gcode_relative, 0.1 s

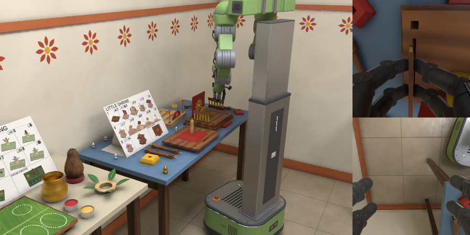R 180 -563 266, 0 0 -100, -26 97 0, 93, tips 18 -55 147, 18 55 147, -18 54 147, -18 -54 147. L 333 -103 132, 14 -26 -95, -22 93 -29, 0, tips 19 7 146, 18 -8 146, -18 -8 146, -18 7 146. Base. Camera -1184 1826 895, 67 -66 -34, -70 -71 0

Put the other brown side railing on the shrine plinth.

T1 G91 G1 X0.0 Y0.0 Z0.0 A0.0 B0.0 C0.0 S94.0
T2 G91 G1 X0.3 Y-0.1 Z-1.6
